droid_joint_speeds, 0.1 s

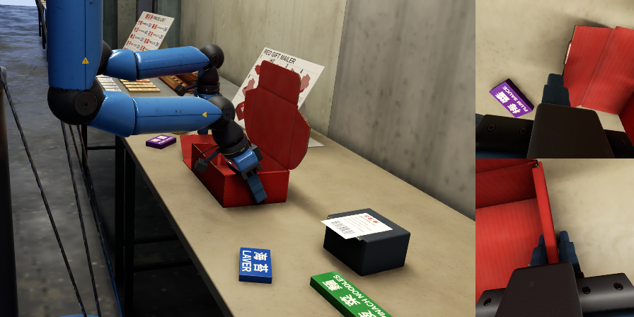R joints -14 -9 95 -12 -60 17, 474 -157 28, 48 -7 -87, 0 -100 7, 16. L joints 0 5 93 -7 -98 0, 466 240 68, 0 13 -99, 0 -99 -13, 0. Torso joints 777. Base. Camera -30 -1183 503, 38 87 -32, 93 -37 8

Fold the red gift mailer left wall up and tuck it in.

[0.00, -0.01, 0.01, 0.00, 0.00, 0.00, 0.87, 0.58, 0.02, -0.32, 0.56, 0.32, -0.52, 1.00, 0.000, 0.000, 0.000, 0.00]
